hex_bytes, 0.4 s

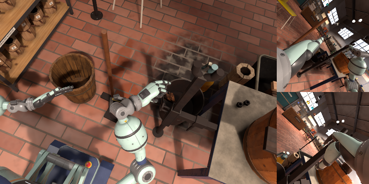R 156 775 331, 71 67 20, 48 -68 55, 58, tips 15 -3 124, 15 96 125, 6 44 74, -10 40 66. L -309 919 310, 89 0 -45, -45 -3 -89, 28, tips 55 -104 75, 26 -140 101, 5 -154 102, -18 -145 97. Camera 1719, 6 92 39, 100 -7 0

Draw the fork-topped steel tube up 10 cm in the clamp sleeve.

6B88C57637B7A16AE2659800800800800800800800800800800800800800800800800800800B35800800800800800800800800800800800800
